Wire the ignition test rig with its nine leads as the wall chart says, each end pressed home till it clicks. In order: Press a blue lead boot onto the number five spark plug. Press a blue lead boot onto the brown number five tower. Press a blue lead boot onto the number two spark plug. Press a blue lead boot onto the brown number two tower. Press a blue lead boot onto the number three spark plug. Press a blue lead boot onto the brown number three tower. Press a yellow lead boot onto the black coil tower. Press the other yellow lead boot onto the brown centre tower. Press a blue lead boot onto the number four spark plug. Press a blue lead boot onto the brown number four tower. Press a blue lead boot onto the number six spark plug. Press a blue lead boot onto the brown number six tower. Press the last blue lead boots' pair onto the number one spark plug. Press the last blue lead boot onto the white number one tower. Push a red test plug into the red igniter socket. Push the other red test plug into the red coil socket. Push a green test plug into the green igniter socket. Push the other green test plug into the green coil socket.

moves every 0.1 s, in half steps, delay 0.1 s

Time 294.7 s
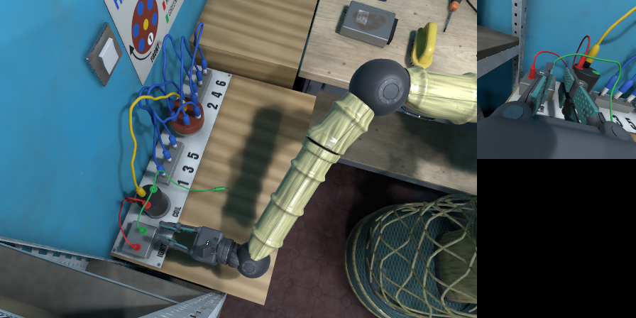C569 R461711286405513530530500595020e576642347

R601462522486500442500
R601462522485500440500e537414586
R595464520486500442500
R578470514488500455500
R553482509492500467500
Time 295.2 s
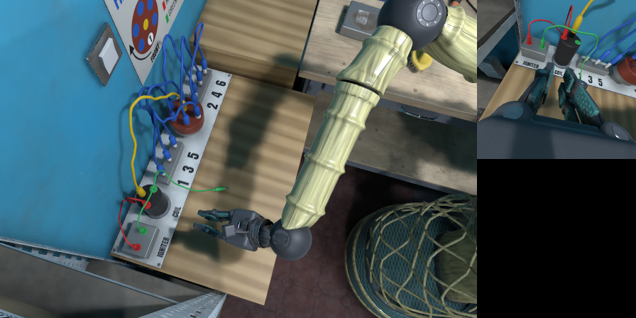C569 R488702291424560524529499596020e585619370

R525492506495502481500
R508496502
hold
hold
hold
hold
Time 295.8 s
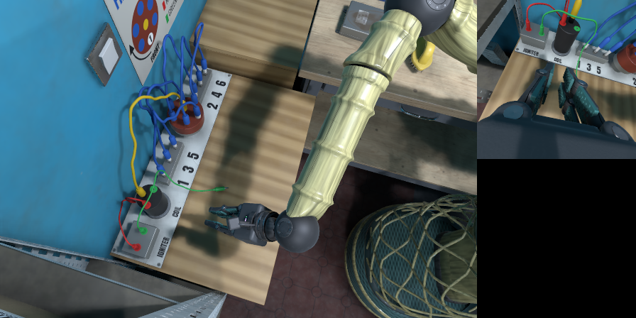C569 R493700292431569522530499596020e588615375

R498506508500496493528
R495514520496492484500
R491526541493486470500
R486536557493480458500
R482544571492474448500
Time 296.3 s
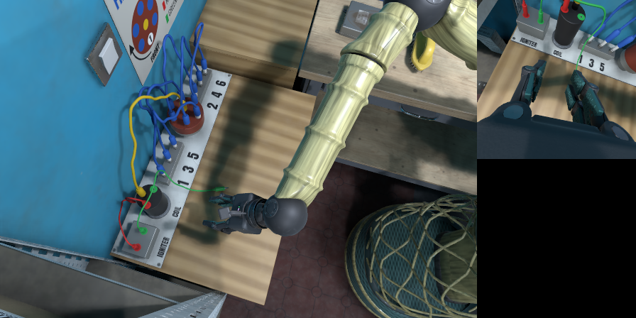C569 R492705298442580515522498598048e589618380

R481548577493472442500
R481548577496470441500e493570524
R484546572498472442500e484574500
R489538557499478455500
R493524538502484471500
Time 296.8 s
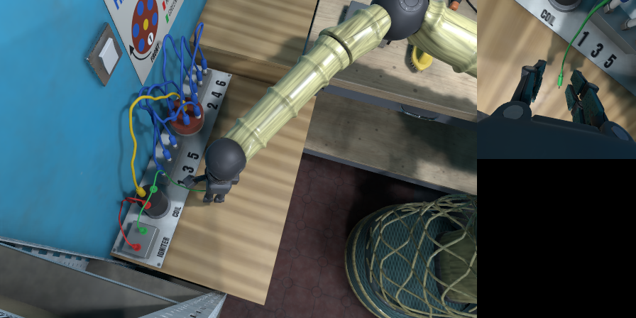C569 R488717318488599500496499600048e589633389

R497510520503492483500
R499502506
R499502502
hold
hold
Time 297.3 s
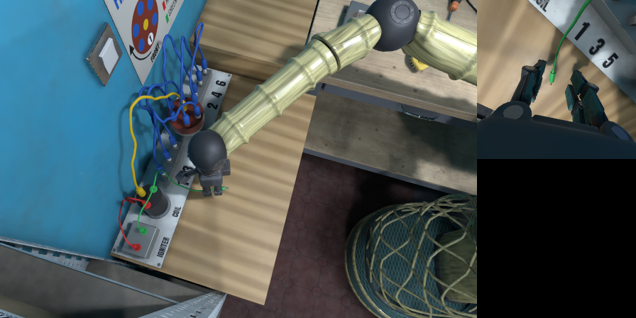C569 R487719322498600500491499600048e587638386

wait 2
R502510497499494506476
R505524496498490511500
R508540495497486517500
R507546492496484518500
R504542493497488512500
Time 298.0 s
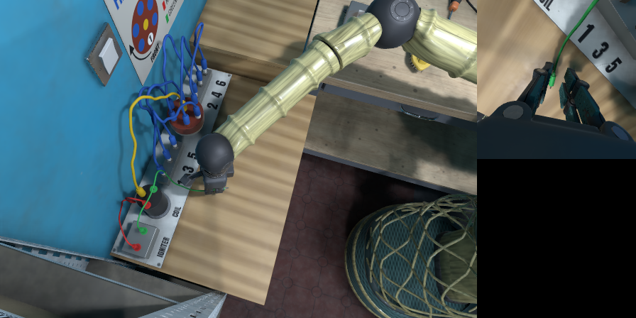C569 R488724321491600499484499599024e588639389

R499530497
R498516499499498502500
R500506500
R500500500
hold
